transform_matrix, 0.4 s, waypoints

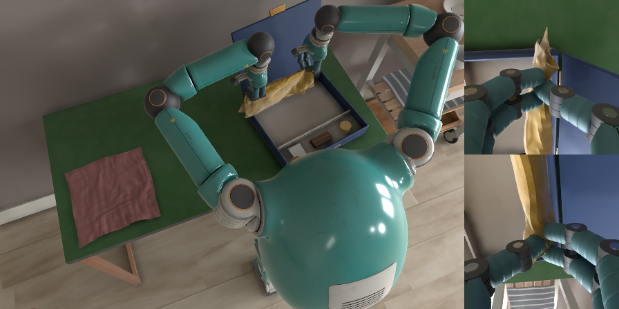R 490 -151 216, 14 2 -99, 98 13 15, 0, tips 0 -5 142, 12 8 144, -12 7 144. L 452 56 213, 11 3 -99, 99 12 11, 0, tips 0 3 142, 12 -5 143, -12 -5 144. Base. Camera -190 314 1151, 43 -12 -90, -31 -95 -2
right matrix: -0.127 0.981 0.145 0.490 0.992 0.125 0.021 -0.151 0.003 0.146 -0.989 0.216; gripper: 0.000; thumb: 0.000 -0.005 0.142; index: 0.012 0.008 0.144; middle: -0.012 0.007 0.144
left matrix: -0.128 0.986 0.108 0.452 0.992 0.125 0.032 0.056 0.018 0.112 -0.994 0.213; gripper: 0.000; thumb: 0.000 0.003 0.142; index: 0.012 -0.005 0.143; middle: -0.012 -0.005 0.144
base: 0.000 0.000 0.000

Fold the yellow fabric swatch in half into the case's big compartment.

right matrix: -0.152 0.970 0.191 0.518 0.988 0.149 0.030 -0.224 0.000 0.194 -0.981 0.183; thumb: 0.000 0.017 0.128; index: 0.012 -0.009 0.135; middle: -0.012 -0.008 0.136
left matrix: -0.146 0.977 0.157 0.476 0.989 0.143 0.033 -0.017 0.010 0.160 -0.987 0.180; thumb: 0.000 -0.019 0.127; index: 0.012 0.011 0.135; middle: -0.012 0.010 0.136
